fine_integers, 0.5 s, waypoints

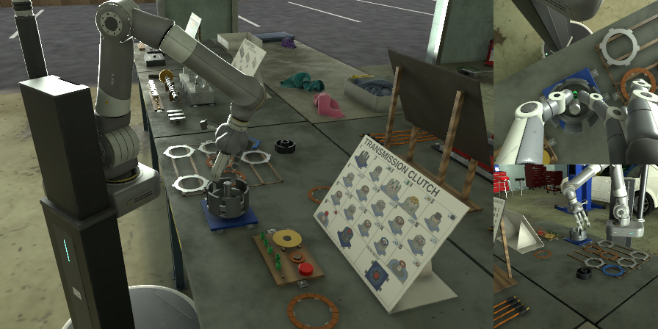R 219 -289 989, -16 31 -94, 90 44 -1, 7, tips 0 -18 175, 30 106 172, 0 13 177, -30 99 175. Base. Camera -611 -1086 1601, 69 57 -45, 64 -77 0
21915,-28894,98871,-14997,-24001,-2588,715,0,-1757,17497,3034,10558,17186,0,1288,17741,-3034,9928,17486,0,0,0

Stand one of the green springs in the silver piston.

21997,-28754,93451,-14998,-24012,-2678,0,0,-1185,17275,3034,10904,16923,0,311,17369,-3034,9906,17498,20,-2,0
